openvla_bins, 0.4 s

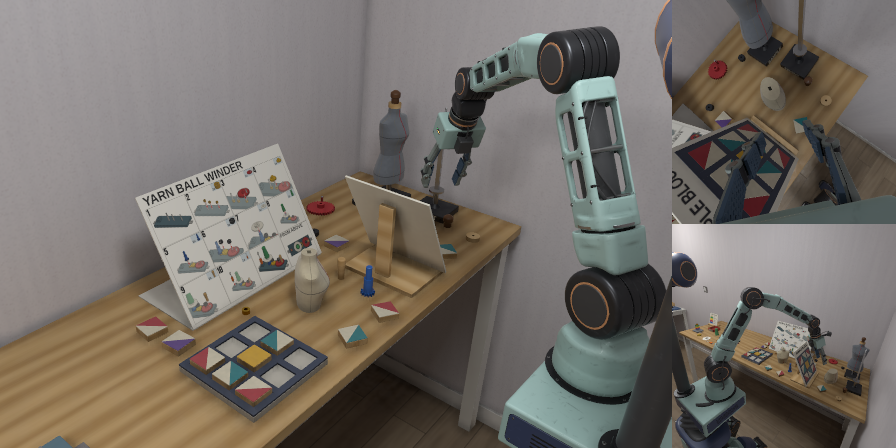R 254 -111 1484, -11 63 77, 98 -7 21, 66. Base. Camera 832, 3 -88 -48

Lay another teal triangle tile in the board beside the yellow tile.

148 180 175 126 133 131 122 128 128 128
